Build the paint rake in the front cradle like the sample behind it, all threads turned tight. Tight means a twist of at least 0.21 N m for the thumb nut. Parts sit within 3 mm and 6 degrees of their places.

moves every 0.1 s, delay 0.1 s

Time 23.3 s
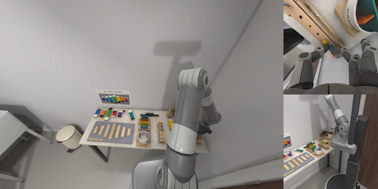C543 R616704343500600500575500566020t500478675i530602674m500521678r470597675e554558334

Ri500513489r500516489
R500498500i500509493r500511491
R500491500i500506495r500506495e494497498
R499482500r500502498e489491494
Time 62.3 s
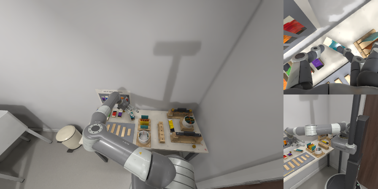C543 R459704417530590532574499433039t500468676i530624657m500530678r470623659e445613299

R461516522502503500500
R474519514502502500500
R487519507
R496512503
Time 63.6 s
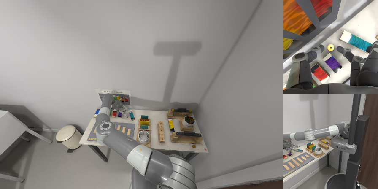C543 R444717425533589533570500429039t500468676i530624657m500530678r470622659e451631311

R501519500
R501513500500500500500
R500507500
hold
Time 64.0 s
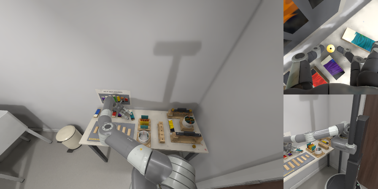C543 R445726425533589533570500429039t500468676i530624657m500530678r470622659e452636313

hold
Rt500504500m500496500r500502498
Rt500511500m500489500
Rt500503499i500499501m500496499r500502498
Rt500506499i500494505m500492498r500499501
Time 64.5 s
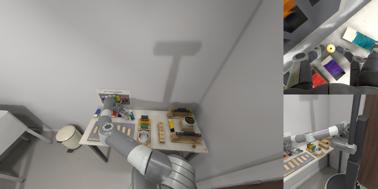C543 R445726425533589533570500429032t500471676i530624657m500526678r470622660e452636313

Rt500508498i500493506m500489496r500495504
Rt500506499i500492506m500493498r500492506
R500498500t500503500i500492506m500497500
R501492500i500492506r500495504
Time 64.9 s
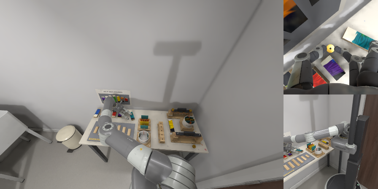C543 R445726425533589533570500429023t500475675i530618663m500521677r470616664e452636313

R501484500i500492505r500495503
R503473498m500495499r500497502e494485492
R508464494t500503499m500494498r500500499e490481487
R517460488t500504499i500497502m500493498r500498501e487472479
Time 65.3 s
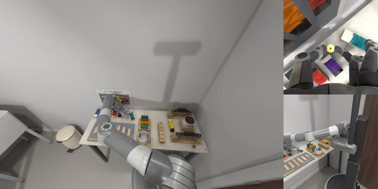C543 R446717424533589533571500429023t500475676i530607669m500522678r470610669e449629308

R528464481t500505499i500495503m500492498r500495503
R537472475t500506498i500492504m500492497r500492505
R542482472t500507498i500492504m500491497r500492505
R544488471t500508497i500494503m500490496r500493504
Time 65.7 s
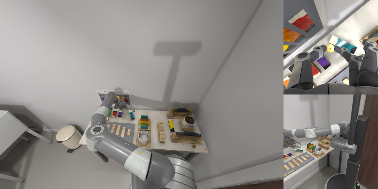C543 R457703417532589533571501429022t500475676i530603672m500521678r470606671e445618299

R545490470i500496502r500495503
R545490470i500497502m500489497
R545491470r500497501
R544491471499501499500
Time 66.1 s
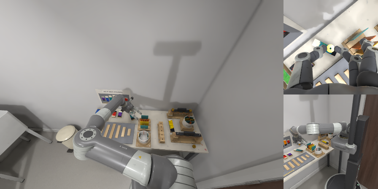C543 R476698404532589533571501429022t500476675i530597675m500521677r470599675e443605288

R544491471e503479489
R545491471t500507498i500499500m500489496r500498501
R544491470
R544490470
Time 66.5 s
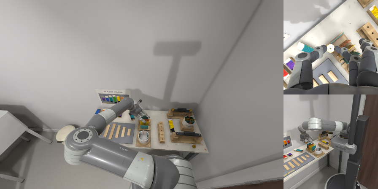C543 R496694391532589533571501429022t500476675i530595676m500521678r470597676e445594283

R544490471
R544491471
R545491471
R545491471
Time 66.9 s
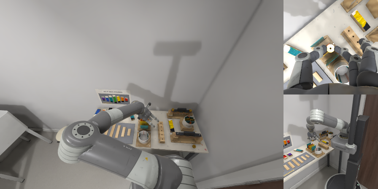C543 R516690378532589533571501429022t500476675i530595676m500521678r470595676e450580281

R544490471
R544490470
R545491471e530466511
R534494479
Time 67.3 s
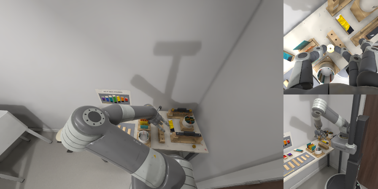C543 R539685363532589533570500429022t500476675i530595676m500521678r470595676e466559286

R515497491
hold
R499500501
hold
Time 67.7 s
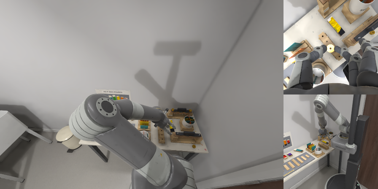C543 R545684359533589532570500429022t500476675i530595676m500521678r470595676e469557287

hold
R507498497500506500500
R515496493500513500500
R521495491499521500500
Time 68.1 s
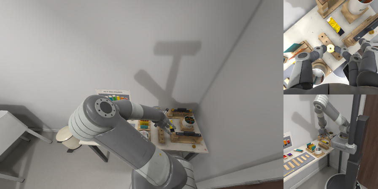C543 R546684359534589531567500426022t500476675i530595676m500521678r470595676e467558287

R525495490499528500500
R527494489500533499500
R528494488500536499500
R530497488500538500500
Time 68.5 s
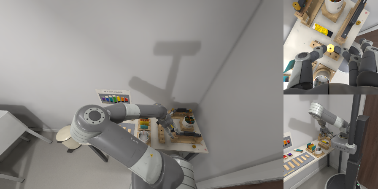C543 R559681353545589512526500404022t500476675i530595676m500521678r470595676e454580296

R532502488500537500500
R525509491500528500500
R514514495500517500500
R505511497500509500500
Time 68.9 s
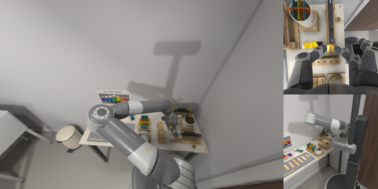C543 R569683348545589491481500402022t500476675i530595676m500521678r470595676e456591309

R501505499
Rt500505499m500491497r500499500
Rt500503500i500502499m500495498r500502499
R500499500i500506497r500506497
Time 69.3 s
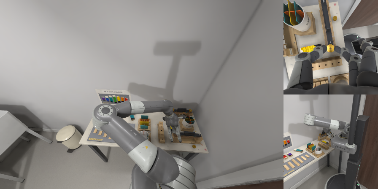C543 R571686348544589487473500404022t500476676i530595676m500521678r470595677e457595313

R502500500i500509496r500509495
R504501499i500508496r500508495
R505502498i500506497r500506497
R505502498
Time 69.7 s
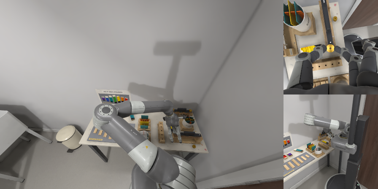C543 R572686348544589488473500404023t500475676i530603672m500521678r470602672e457595314

R505502499i500503498r500503499
R505502499
R504503499
R504503498
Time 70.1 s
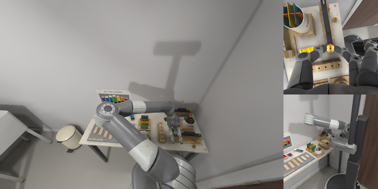C543 R574687347544589488473500404023t500475676i530607670m500521678r470607670e459595316

R505503498
R505503499
R504503499
R504503499
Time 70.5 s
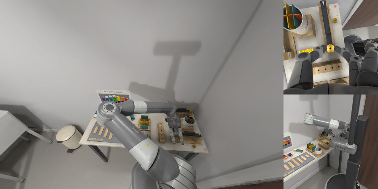C543 R576689347544589488473500404023t500475676i530607670m500521678r470607670e460595318

R503503499
R501504500
R500505500
R500506500
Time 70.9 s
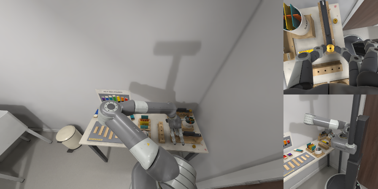C543 R577690346544589488473500404023t500475676i530607670m500521678r470607670e460596319

R501506500
R501505500
R500505500
R500505500
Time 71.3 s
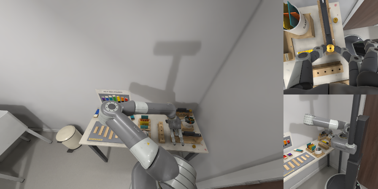C543 R577693346544589488473500404023t500475676i530607670m500521678r470607670e461597320

R500505500
R500505500
R500505500
R500505500
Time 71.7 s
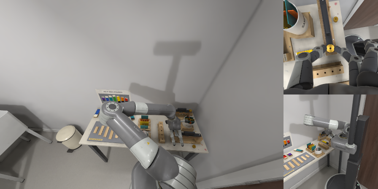C543 R577695346544589488473500404023t500475676i530607670m500521678r470607670e461599321

R500504500
Rt500504498
Ri500498501m500493498r500499500
Rt500505498i500495503m500491497r500497501
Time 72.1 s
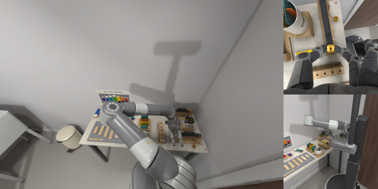C543 R577697346544589488473500404022t500476676i530607670m500522678r470607670e461600322

Ri500493504m500490497r500495502
Rt500502500i500498501m500495499r500499501
Rt500499500i500504498m500501500r500503499
Rt500498500i500505497m500502500
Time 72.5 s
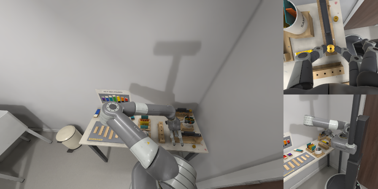C543 R577697346544589488473500404022t500476675i530602673m500522678r470603672e461600322

Rt500497500m500503500
hold
hold
R500498499501500504500t500499500i500508495r500507495
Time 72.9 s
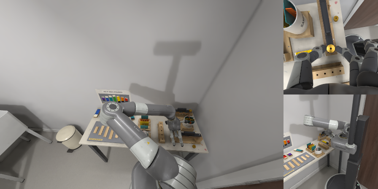C543 R577697346544589488473500404028t500473676i530606670m500525678r470607670e461600322

R501496499503500510500t500499500i500512492r500512491
R503495499504500514500i500512491r500514490
R503496500504500515500i500510492r500510492
R502496500504500515500i500507494r500506495
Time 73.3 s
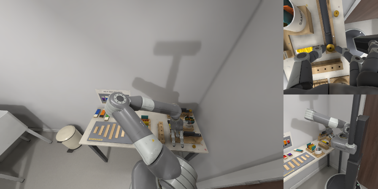C543 R577696346530595492473500404029t500473676i530618662m500525678r470620661e469589326

R502496500504500515500r500502498
R503496499504500515500i500503498r500505496
R503495499504500515500
R502496500504500511500
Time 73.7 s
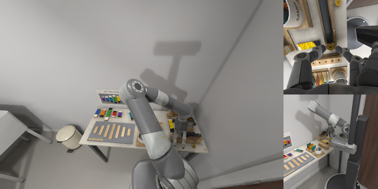C543 R578694346507600497474499404029t500472676i530625657m500525678r470623659e489573333

R500498500502500505500
hold
hold
R501500500500496500500t500501500
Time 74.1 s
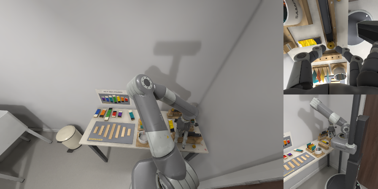C543 R578693346500600500474500403029t500472676i530625657m500525678r470625657e498568334

R502500499500477500500t500505500m500495500
R502500498500457500500
R502499498500448500500t500505500
R502499499500446500500t500505500m500495500
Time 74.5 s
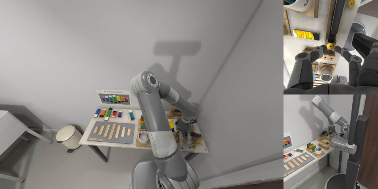C543 R579693346500600500519500402022t500476676i530625657m500521678r470625657e503562332

R501500500500446500500t500501500m500498500r500499500
R500500501500450500500t500505499i500497502m500492498r500497502
R500499501500470500500t500501499i500499500m500498499r500500499
R500499500500490500500t500506498i500497503m500492497r500497503
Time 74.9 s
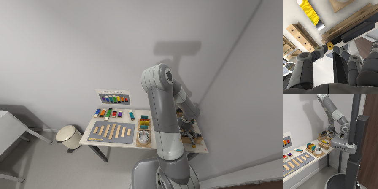C543 R579693346500600500582500443013t500480675i530623659m500516677r470623658e515552326

R500500500t500501500i500502498m500499500r500502499
Rt500504499i500497503m500494498r500498502
Rt500505499i500496504m500493498r500495504
R500501500t500503499m500496499r500496503
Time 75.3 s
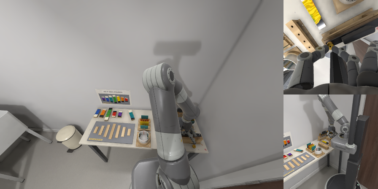C543 R579693346500600500584500445002t500484674i530619662m500510675r470621660e516551325

R500503500t500498501i500504496m500504502r500502499
R500505500t500494502i500506495m500510504r500505496
R500506500500504500500
R499505499500525500500m500508502
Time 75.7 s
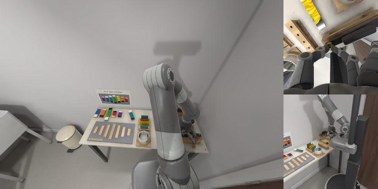C543 R579694346500600500583500444006t500482675i530623658m500511676r470623658e516551326

R498506499500547500500m500510503
R498506500499557500500t500497501m500511504
R498506500500558500500m500512505
R499505500500557500500t500496501m500513506
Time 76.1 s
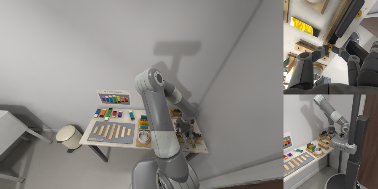C543 R579695346500600500528500404008t500481675i530625657m500512675r470624657e508558331

R499505500500556501500m500514506
R498505500500556500500m500515507
R498506500500556500500t500499500m500516507
R498506500500555500500t500501500m500517507
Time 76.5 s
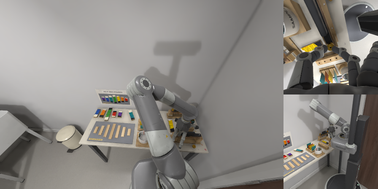C543 R579695346500600500445500416012t500478676i530625657m500513675r470624657e497571336

R498506501500554500500m500518507
R498506501500538500500m500519508
R498506501501516500500m500520508
Rm500521508
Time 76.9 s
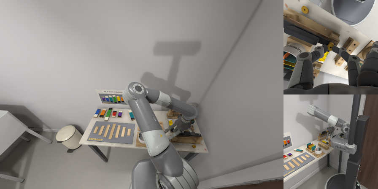C543 R579694346500600500405500468012t500479676i530625657m500514676r470624657e490582340

Rm500522508
Rm500522507
R498506501m500523507
R498505500m500524508
R497504500m500525507
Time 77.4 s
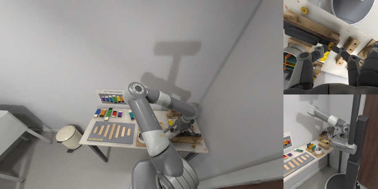C543 R579694346500600500405500468012t500479676i530625657m500515677r470624657e490582340

R497503500m500525507
R497502500m500525507
R497501500m500524506
R499498500m500493497
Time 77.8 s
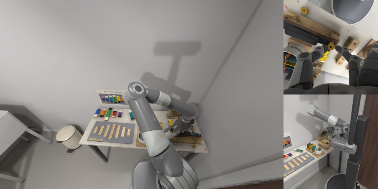C543 R578694346500600500405500468030t500479676i530625657m500533683r470624657e490582339

R500496500m500482495
Rm500482495
hold
hold
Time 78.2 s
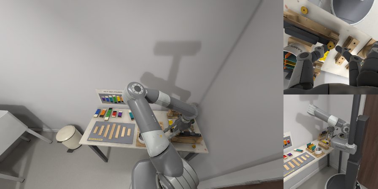C543 R578693346500600500405500468019t500479676i530625657m500521679r470624657e489581339

R500500498500477500500m500498499
R500500497500453500500
R501500498500445500500
R501500499500445500500
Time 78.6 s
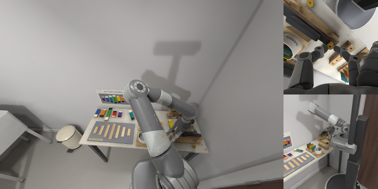C543 R578693345500600500422500437017t500479676i530625657m500519678r470624657e493575337

R501500500500445500500
R501500500500444500500
R501499500500443500500
R501500500500443499500
